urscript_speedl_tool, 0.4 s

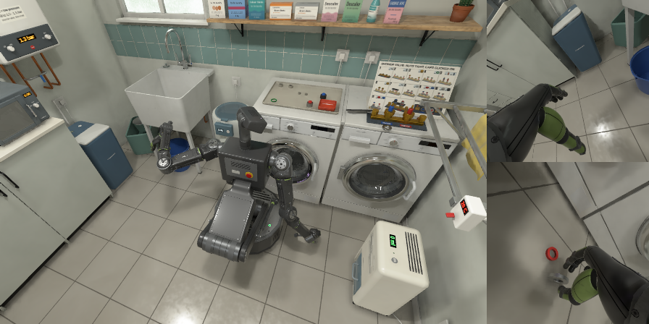R 441 1643 876, 28 96 -8, 32 -1 95, 35, tips 14 22 124, 23 72 125, 6 72 125, -10 41 66, -21 39 60. L -667 1082 1336, 1 100 0, 99 -1 -11, 96, tips 15 12 123, 21 -106 124, 4 -106 125, -13 -107 122, -28 -104 102. Base. Camera 1700, -4 68 73, 100 5 0

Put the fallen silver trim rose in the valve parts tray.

speedl(in_tool([0.007, 0.004, 0.015, 0.00, 0.00, -0.01]), a=5) # right
rq_move(166) # right
set_thumb([0.001, 0.005, 0.000]) # right
set_index([-0.001, -0.007, 0.002]) # right
set_middle([0.000, -0.005, 0.000]) # right
set_ring([0.000, 0.000, 0.000]) # right
set_little([0.000, 0.000, 0.000]) # right
speedl(in_tool([0.000, 0.000, 0.000, 0.00, 0.00, 0.00]), a=5) # left
rq_move(0) # left
set_thumb([0.000, 0.000, 0.000]) # left
set_index([0.000, 0.000, 0.000]) # left
set_middle([0.000, 0.000, 0.000]) # left
set_ring([0.000, 0.000, 0.000]) # left
set_little([0.000, 0.000, 0.000]) # left
set_base([0.000, 0.000, 0.000])
